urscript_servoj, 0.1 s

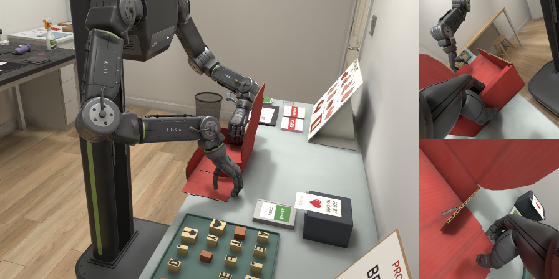R joints 8 45 -44 109 15 -63 42, 413 -222 817, -14 -10 -98, 98 12 -15, 40, tips 12 13 104, 18 66 106, 4 65 105, -11 67 102, -23 68 92. L joints 13 34 -40 98 -109 68 112, 368 100 828, -1 -5 -100, 13 99 -5, 12, tips 13 -27 104, 17 -52 105, 3 -51 105, -10 -52 102, -23 -54 92. Torso joints 835. Base. Camera 589 -1135 1430, -22 87 -44, 96 27 5
servoj([0.1456, 0.7865, -0.7604, 1.8958, 0.2687, -1.0981, 0.7270]) # right
rq_move(129) # right
set_thumb([0.012, 0.013, 0.104]) # right
set_index([0.018, 0.066, 0.106]) # right
set_middle([0.004, 0.065, 0.105]) # right
set_ring([-0.011, 0.067, 0.102]) # right
set_little([-0.023, 0.068, 0.092]) # right
servoj([0.2342, 0.5956, -0.7048, 1.7081, -1.8970, 1.1900, 1.9486]) # left
rq_move(216) # left
set_thumb([0.013, -0.027, 0.104]) # left
set_index([0.017, -0.052, 0.105]) # left
set_middle([0.003, -0.051, 0.105]) # left
set_ring([-0.010, -0.052, 0.102]) # left
set_little([-0.023, -0.054, 0.092]) # left
set_torso([0.835])
set_base([0.000, 0.000, 0.0000])

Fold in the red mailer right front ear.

servoj([0.1668, 0.8173, -0.7326, 1.9801, 0.3140, -1.1822, 0.7308]) # right
rq_move(130) # right
set_thumb([0.012, 0.013, 0.105]) # right
set_index([0.018, 0.064, 0.105]) # right
set_ring([-0.011, 0.066, 0.102]) # right
servoj([0.2417, 0.5936, -0.7095, 1.7017, -1.8907, 1.2005, 1.9336]) # left
rq_move(217) # left
set_middle([0.004, -0.051, 0.105]) # left
